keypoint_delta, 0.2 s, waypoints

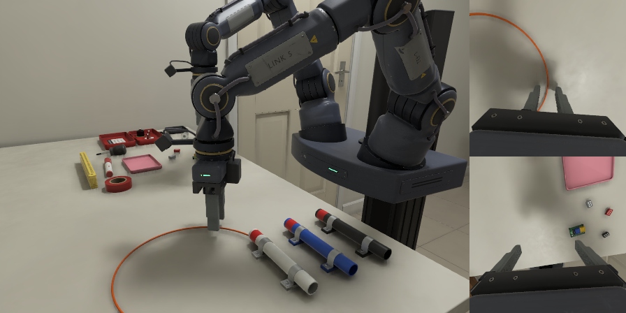R -78 173 812, 0 100 0, -39 0 92, 110. L -36 280 498, 0 100 0, 18 0 98, 30. Camera 305, 0 31 95, 100 1 0

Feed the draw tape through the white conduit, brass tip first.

R500500500 L482504503492499500505499499
